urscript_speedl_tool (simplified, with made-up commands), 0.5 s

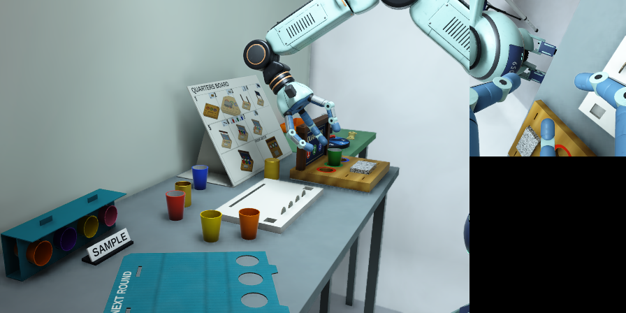R 209 241 1057, 56 72 -40, -58 69 42, 68, tips 0 -42 147, 36 21 146, -36 21 147. Base. Camera 398, 0 26 96, 100 -1 0

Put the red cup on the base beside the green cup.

speedl(in_tool([0.069, 0.018, -0.011, 0.00, -0.50, -0.52]), a=5)
rq_move(132)
set_thumb([0.000, 0.000, 0.000])
set_index([0.000, 0.000, 0.000])
set_middle([0.000, 0.000, 0.000])
set_base([0.000, 0.000, 0.000])
